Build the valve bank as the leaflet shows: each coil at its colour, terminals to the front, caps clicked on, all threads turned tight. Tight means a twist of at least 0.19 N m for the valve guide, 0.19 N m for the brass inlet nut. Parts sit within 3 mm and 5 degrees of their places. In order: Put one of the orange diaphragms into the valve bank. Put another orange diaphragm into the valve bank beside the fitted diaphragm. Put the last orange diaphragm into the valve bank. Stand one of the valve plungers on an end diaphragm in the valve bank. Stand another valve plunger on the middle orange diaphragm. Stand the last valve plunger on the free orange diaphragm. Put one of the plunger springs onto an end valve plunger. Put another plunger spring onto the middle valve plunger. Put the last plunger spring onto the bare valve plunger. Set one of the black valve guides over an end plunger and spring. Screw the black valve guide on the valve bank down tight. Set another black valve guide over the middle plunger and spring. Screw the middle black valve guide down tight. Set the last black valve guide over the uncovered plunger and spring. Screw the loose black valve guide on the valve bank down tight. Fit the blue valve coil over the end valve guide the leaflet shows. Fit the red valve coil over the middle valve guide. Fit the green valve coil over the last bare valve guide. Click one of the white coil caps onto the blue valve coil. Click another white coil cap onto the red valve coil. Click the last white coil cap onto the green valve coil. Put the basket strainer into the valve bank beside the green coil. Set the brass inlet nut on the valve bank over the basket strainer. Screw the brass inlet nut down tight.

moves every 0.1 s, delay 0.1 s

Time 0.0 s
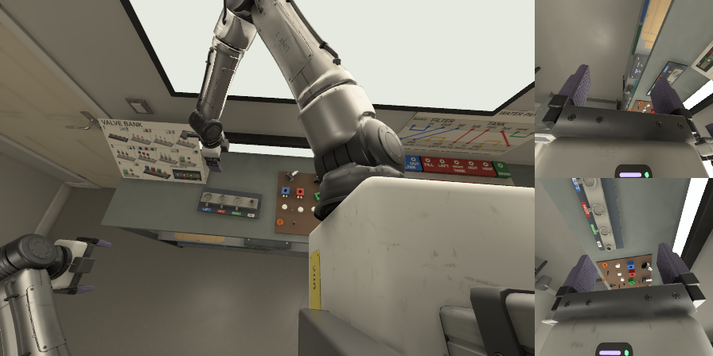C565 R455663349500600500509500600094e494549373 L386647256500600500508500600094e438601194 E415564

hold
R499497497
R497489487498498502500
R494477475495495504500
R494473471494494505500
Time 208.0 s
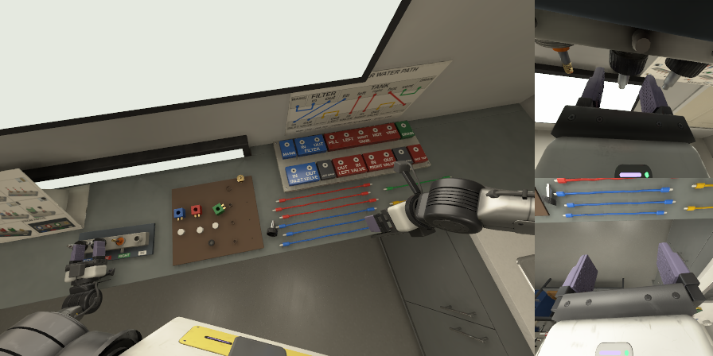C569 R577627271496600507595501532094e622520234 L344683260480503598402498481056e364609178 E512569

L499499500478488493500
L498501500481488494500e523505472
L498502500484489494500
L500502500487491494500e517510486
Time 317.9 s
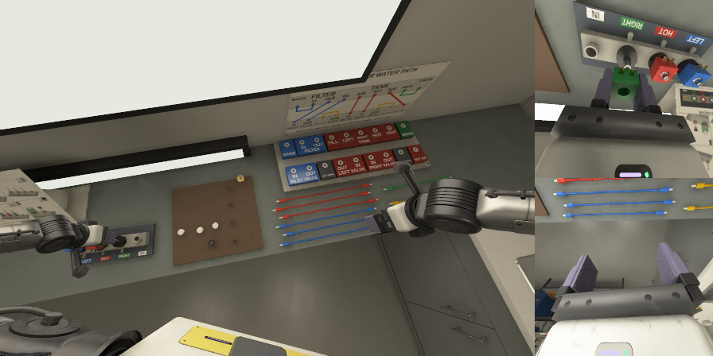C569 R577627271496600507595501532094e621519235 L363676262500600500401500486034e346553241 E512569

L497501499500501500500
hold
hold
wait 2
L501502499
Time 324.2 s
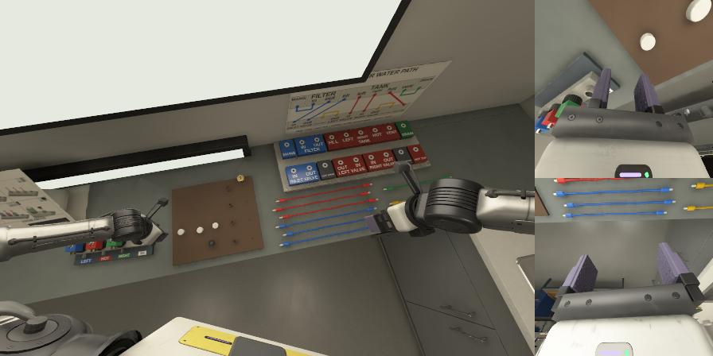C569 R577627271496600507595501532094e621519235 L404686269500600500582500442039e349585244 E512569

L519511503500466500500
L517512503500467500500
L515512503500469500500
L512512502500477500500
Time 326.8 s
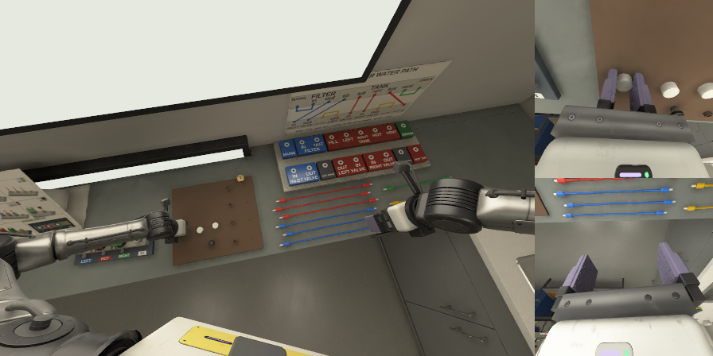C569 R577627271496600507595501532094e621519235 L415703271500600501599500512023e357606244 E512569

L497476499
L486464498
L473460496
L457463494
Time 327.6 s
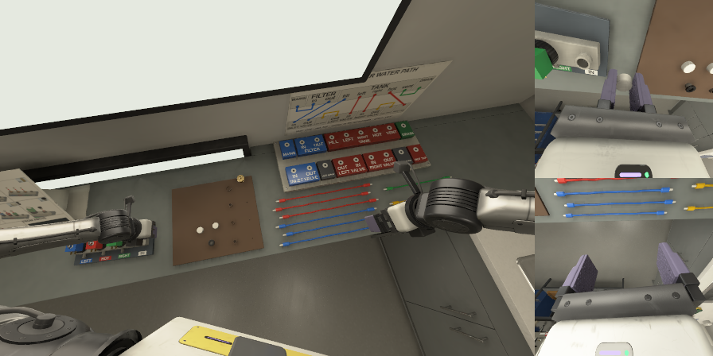C569 R577627271496600507595501532094e621519235 L393682268500600501599500512023e346574242 E512569

L436488490
L437488489
L439489490
L447491491e503478501
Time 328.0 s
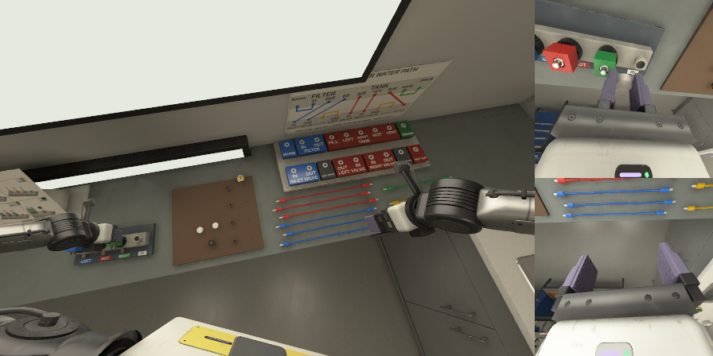C569 R577627271496600507595501532094e621519235 L370677264500600501599500512023e346554241 E512569

L456493493
L462495494
L460497494e500497497
L458500494
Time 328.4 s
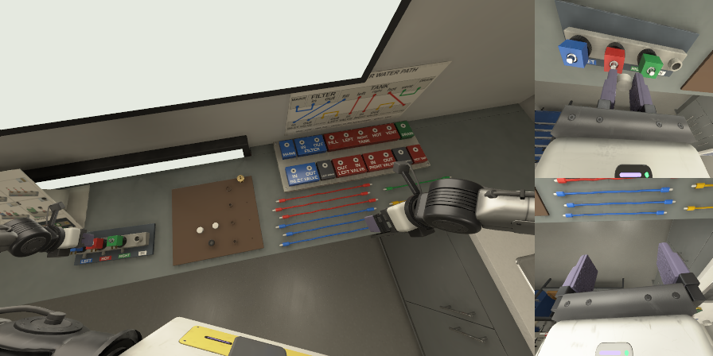C569 R577627271496600507595501532094e621519235 L349674261500600501599500512023e347548242 E512569

L459503494500500500500
L468507495
L480512496500500500500
L489512497
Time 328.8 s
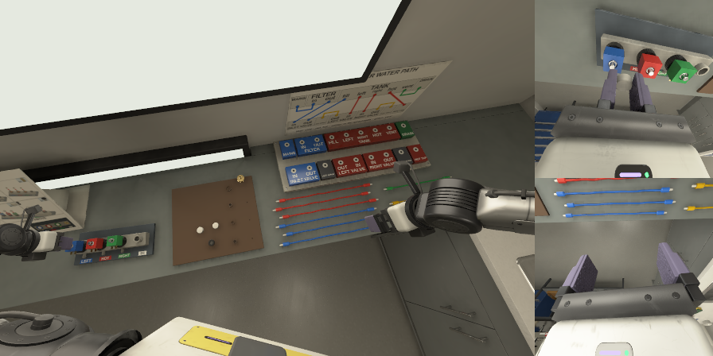C569 R577627271496600507595501532094e621519235 L331674258500600501599500513023e345550236 E512569

L493509498
L496504499
L498502500
hold
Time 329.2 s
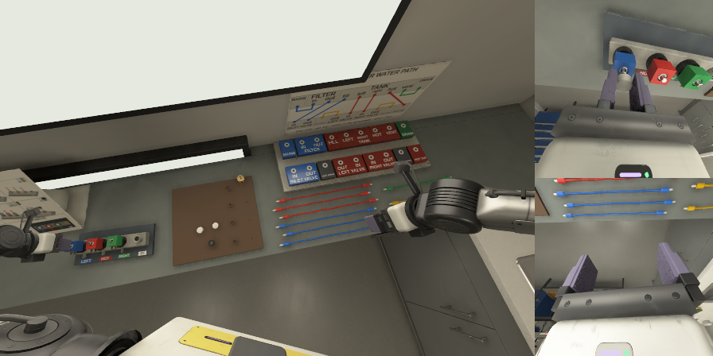C569 R577627271496600507595501532094e621519235 L328678258500600501599500513023e344555236 E512569

hold
hold
L500501500
L500503501
L500504501
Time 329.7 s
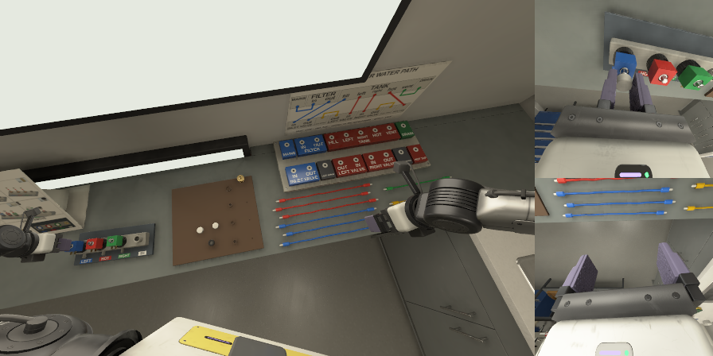C569 R577627271496600507595501532094e621519235 L327678258500600501599500513023e344555236 E512569

L500505501
L500505500
L500505500
L500504500
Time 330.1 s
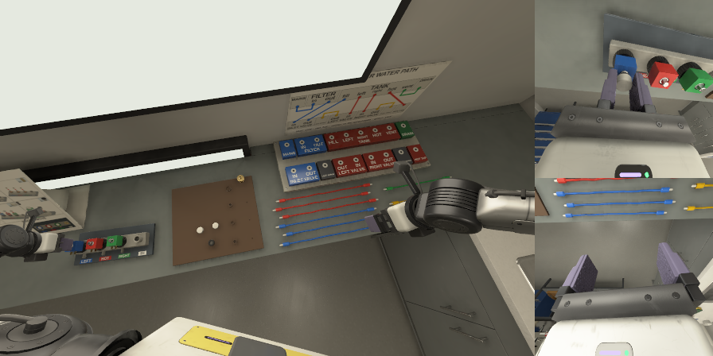C569 R577627271496600507595501532094e621519235 L327680258500600501599500513023e344557236 E512569

L500504500
L500504500
L500505500
L500504500
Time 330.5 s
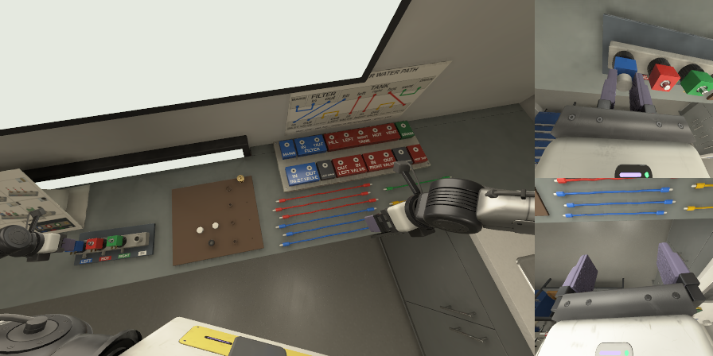C569 R577627271496600507595501532094e621519235 L327682258500600501599500513023e344559237 E512569

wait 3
L500502500
L501504500
L501505500
L501507500
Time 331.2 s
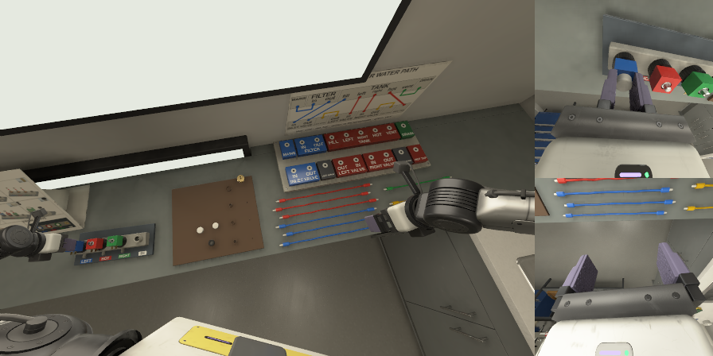C569 R577627271496600507595501532094e621519235 L327683258500600501599500513023e344559237 E512569

L502509499
L502511499
hold
hold
hold
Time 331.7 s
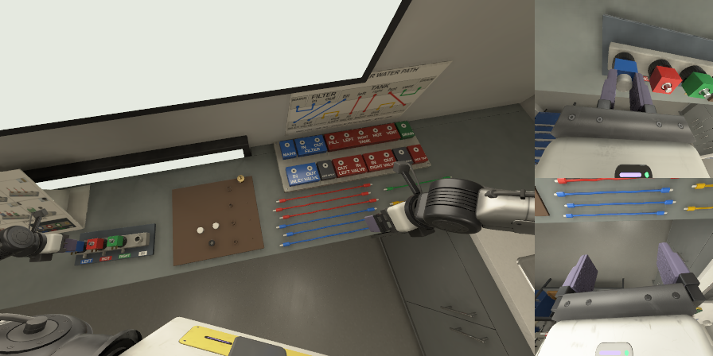C569 R577627271496600507595501532094e621519235 L327683258500600501599500513023e344560237 E512569

L501505500
L501501500
L500499500
L500498500
hold
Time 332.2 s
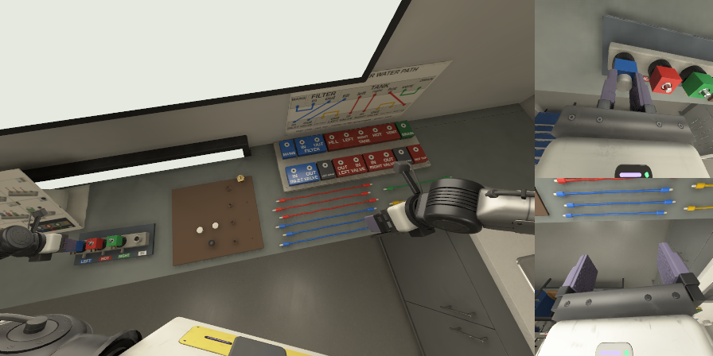C569 R577627271496600507595501532094e621519235 L327683258500600501599500513023e344560237 E512569

hold
L500500500
hold
hold
hold
L500500500500500500510
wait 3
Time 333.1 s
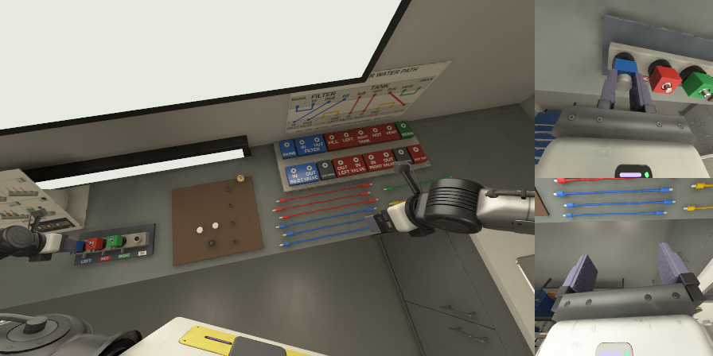C569 R577627271496600507595501532094e621519235 L327683258500600501599500513026e344560237 E512569

hold
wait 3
Le499500494
hold
Le498502492
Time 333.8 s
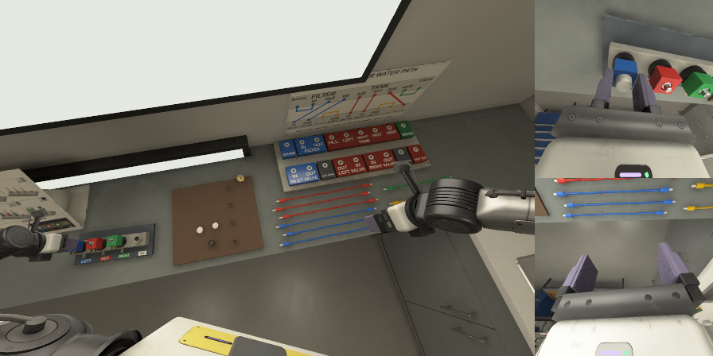C569 R577627271496600507595501532094e621519235 L327683258500600501599500513033e344560236 E512569

hold
Le498503493
hold
Le498502492
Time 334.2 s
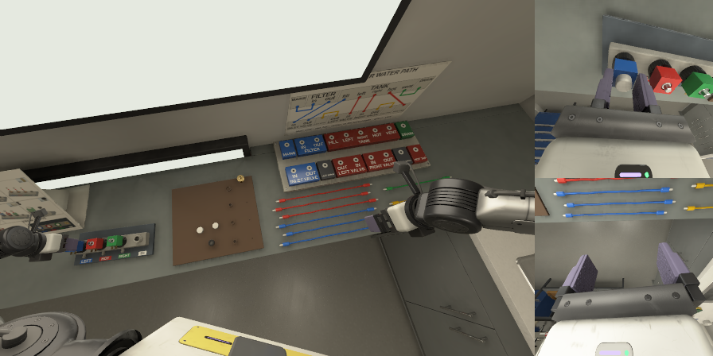C569 R577627271496600507595501532094e621519235 L327683258500600501599500513033e344561233 E512569

hold
Le498502491
hold
Le498503490
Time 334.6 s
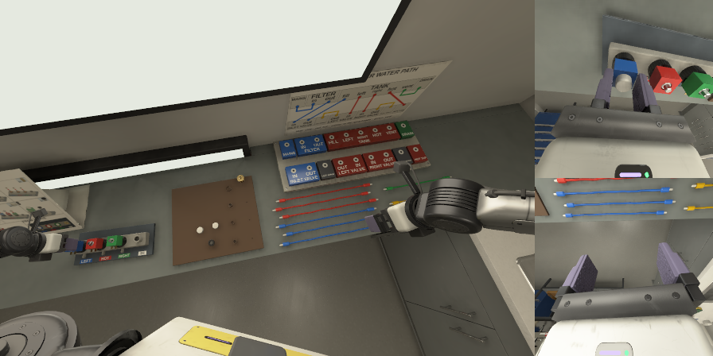C569 R577627271496600507595501532094e621519235 L327683258500600501599500513033e343561231 E512569

Le498503490
Le498504489
Le498504489
Re500501500 Le499505488
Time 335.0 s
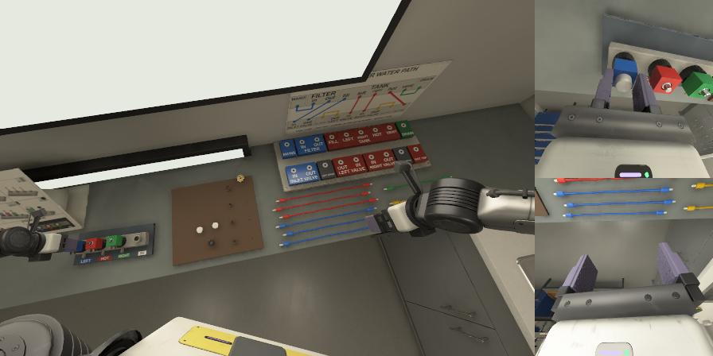C569 R577626271496600507595501532094e621519235 L327683258500600501599500513033e343562227 E512569

Re500500501 Le499506487
Le500506487
hold
Re500501500 Le500503494
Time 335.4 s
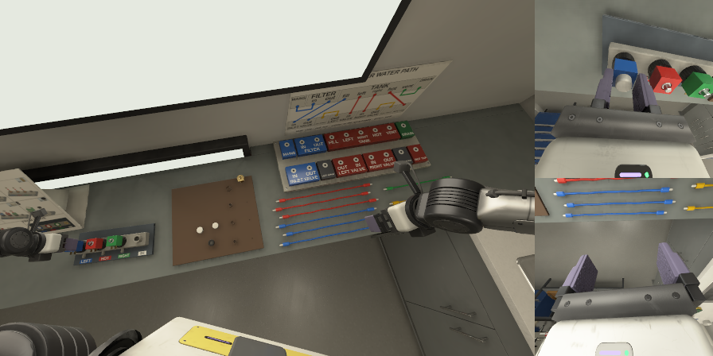C569 R577627271496600507595501532094e621519235 L327683258500600501599500513033e342565222 E512569

hold
hold
hold
hold
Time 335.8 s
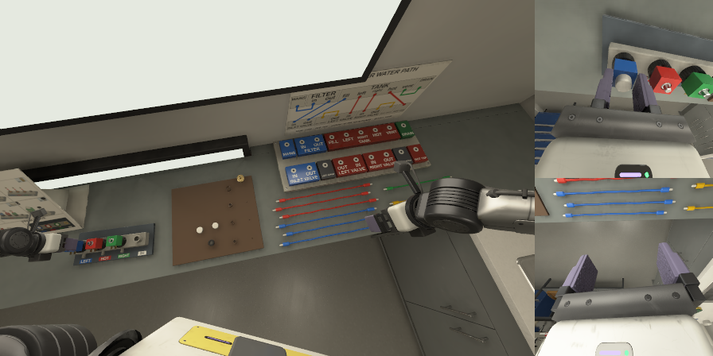C569 R577626271496600507595501532094e621519235 L327683258500600501599500513033e342565220 E512569

L502488500
L507477501e501485485
L523475503e501481487
L541482507500500500505e501484493
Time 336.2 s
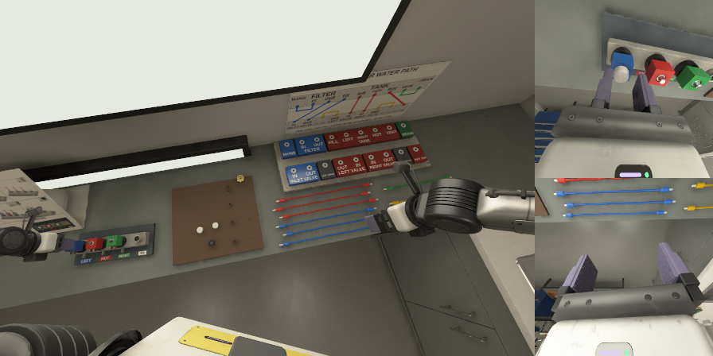C569 R577627270496600507595501532094e621519235 L329677258499600501599500513033e342563216 E512569

L556493509e500494499
L562501509e500503509
L564507510
L564511510
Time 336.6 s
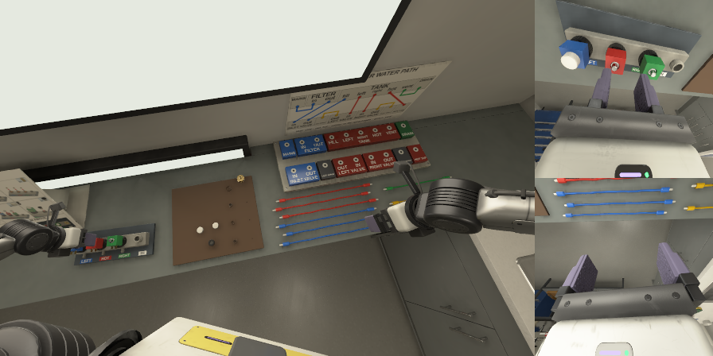C569 R577627271496600507595501532094e621519235 L352675262499600501599501512038e342560216 E512569

L564511509e501514538
L564512511e504516546
L564512510
L564513509
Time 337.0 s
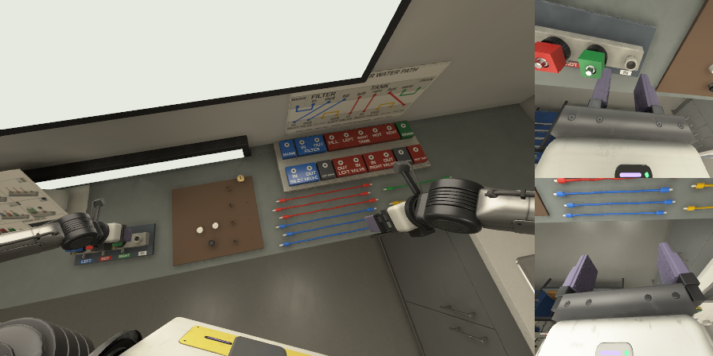C569 R577627271496600507595501532094e621519235 L378680265499600501599501512038e343565231 E512569

L563512509
L563512510
L563512510
L563514509
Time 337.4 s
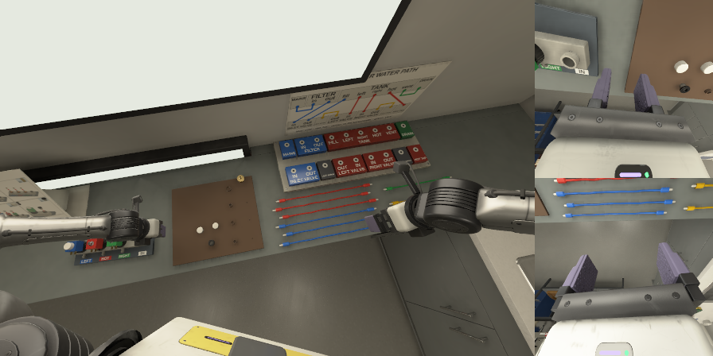C569 R577627271496600507595501532094e621519235 L401684269499600501599501512038e350577252 E512569

L560516509
L555518508
L541518506e531527530
L525517504e523518520
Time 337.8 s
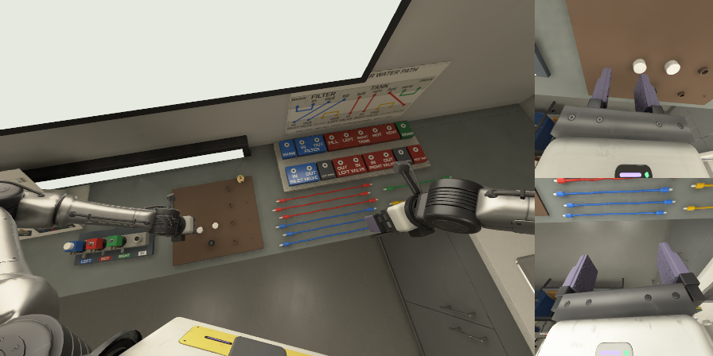C569 R577627271496600507595501532094e621519235 L429691272500600501599500513038e364592270 E512569

L511512502
L506507500
hold
hold
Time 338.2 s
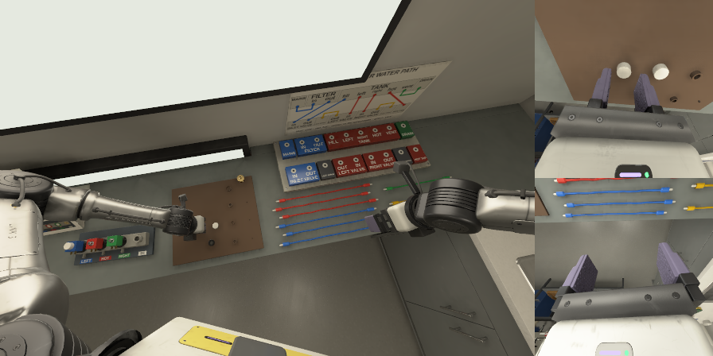C569 R577627271496600507595501532094e621519235 L434696273499600500599500513038e371598276 E512569

L499500501
hold
L500502500
L500508500
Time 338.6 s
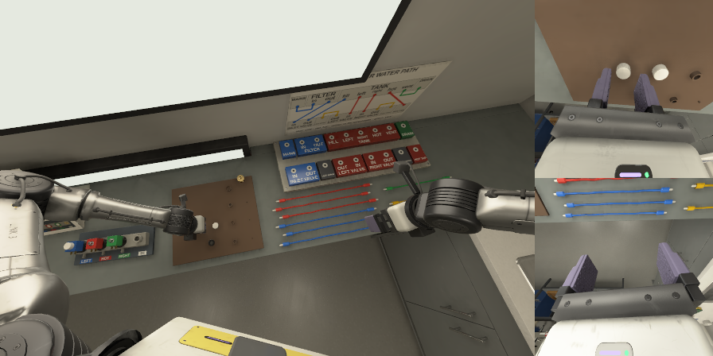C569 R577627271496600507595501532094e621519235 L434696273500600501599500513038e371598276 E512569

L500516499
L500518500
L500515499499500499500
L499509500
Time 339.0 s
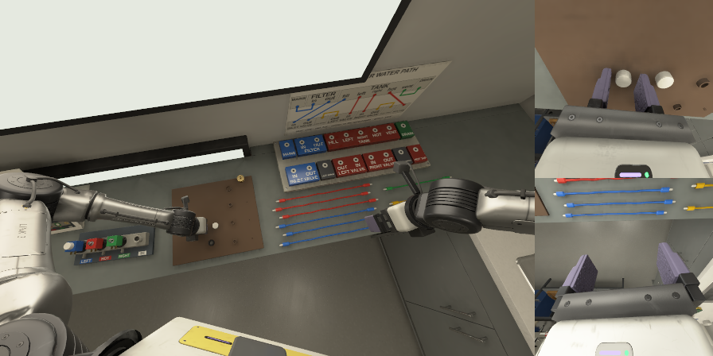C569 R577627271496600507595501532094e621519235 L434702273500600500599500513038e373601276 E512569

L499503500500500500500
L500500500
L501500500500500500462
hold
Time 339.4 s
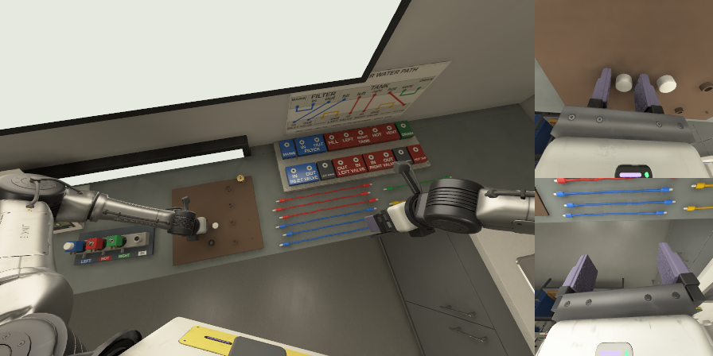C569 R577627271496600507595501532094e621519235 L433703273500600500599500513038e373602276 E512569

hold
hold
hold
hold
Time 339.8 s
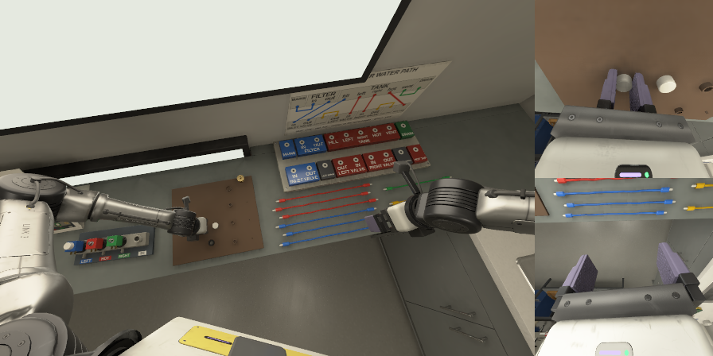C569 R577627271496600507595501532094e621519235 L434704273500600500599500513023e373602276 E512569

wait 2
L499488500
L496476499
L485464498e478473491
L473459497
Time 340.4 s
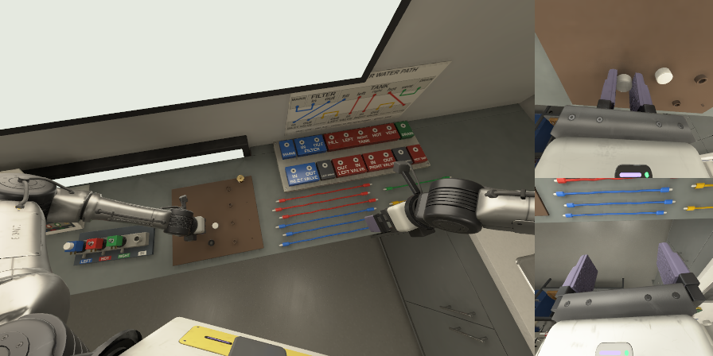C569 R577627271496600507595501532094e621519235 L432697273500600500599500513023e371599275 E512569

L457462494
L445470491
L439479490
L437483490
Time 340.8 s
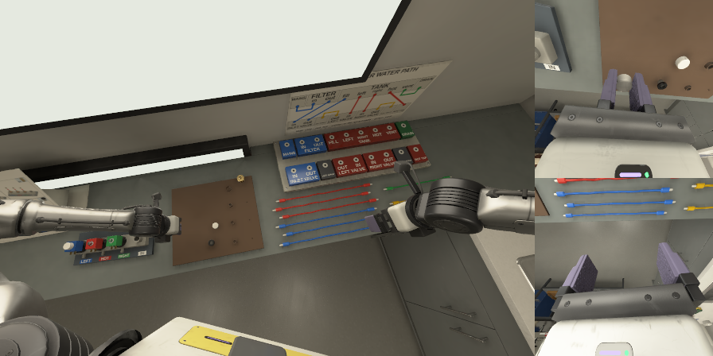C569 R577627271496600507595501532094e621519235 L414682270500600500599500513023e356584262 E512569

L436487491
L435488491
L436489491
L436489490e490475453
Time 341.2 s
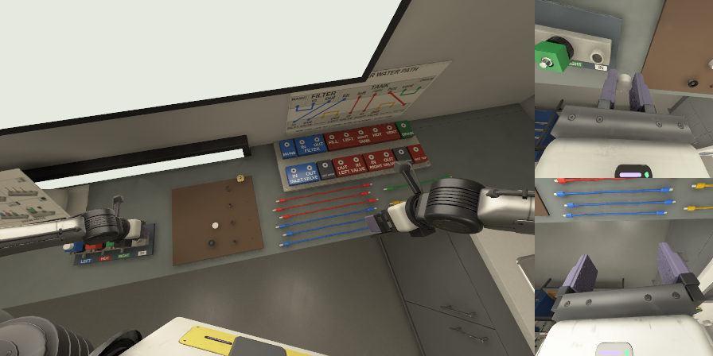C569 R577627271496600507595501532094e621519235 L388677267500600500599500513023e345569239 E512569

L435490490e495478457
L436491490
L438496491
L443501492
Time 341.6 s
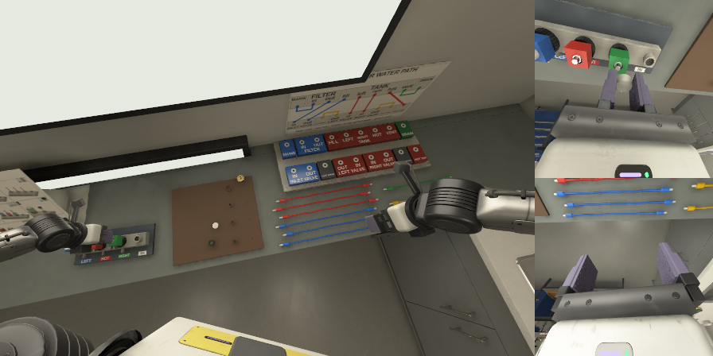C569 R577627271496600507595501532094e621519235 L361673263501600500599500513023e342560222 E512569

L459508494
L475513496
L489512498
L494508500
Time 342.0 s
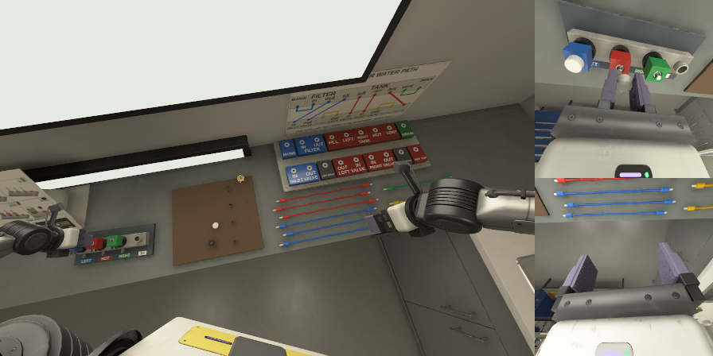C569 R577627271496600507595501532094e621519235 L346677260500600500599500513023e342558221 E512569

L497504499
L499502499
hold
hold
L500501500
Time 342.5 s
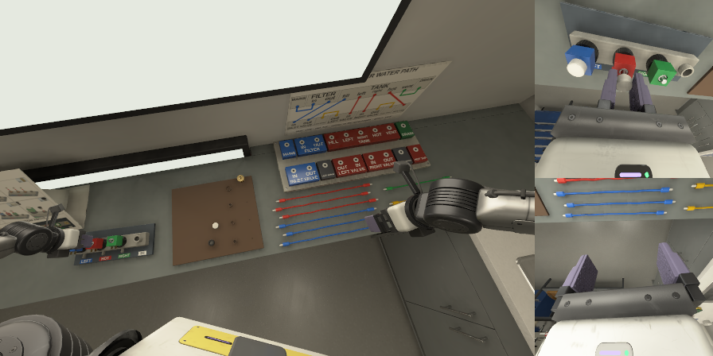C569 R577627271496600507595501532094e621519235 L345678260500600500599500513023e342559223 E512569

L500502500
L500504500
L500504500
L500505500
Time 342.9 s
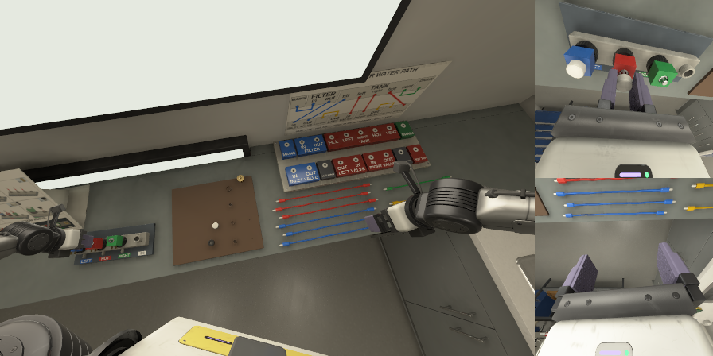C569 R577627271496600507595501532094e621519235 L345679260500600500599500513023e343560224 E512569

L500505500
L500505500
L500504500
L500504500
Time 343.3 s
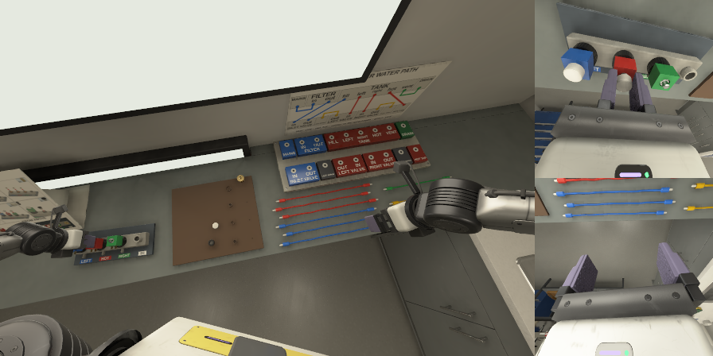C569 R577627271496600507595501532094e621519235 L345681260500600500599500513023e343561225 E512569

L500504500
L500504500
L500503500
hold
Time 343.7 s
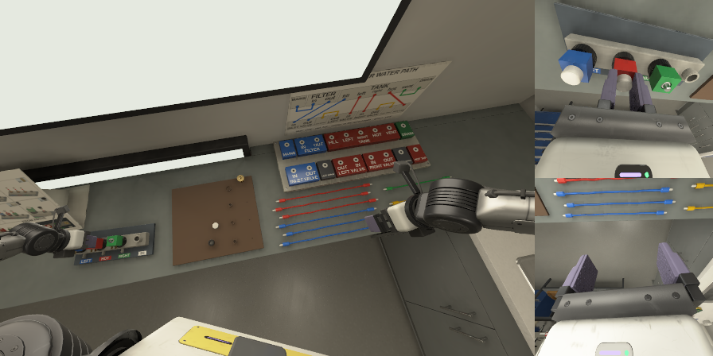C569 R577627271496600507595501532094e621519235 L345683260500600500599500513023e343562227 E512569

hold
L500502500
L500503500
L501505500
L501507500
L501509499
L501510499
